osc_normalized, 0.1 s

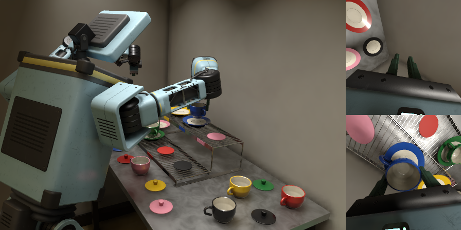R 609 -230 231, 0 -1 -100, -39 92 -1, 81. L 722 263 329, 60 50 -62, 48 40 78, 23. Base. Camera -662 -858 666, 81 49 -32, 53 -85 3

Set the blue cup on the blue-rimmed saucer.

[0.000, 0.005, -0.047, 0.000, 0.000, 0.000, -0.29, 0.000, 0.000, 0.000, 0.000, 0.000, 0.000, 0.58, 0.000, 0.000, 0.000]
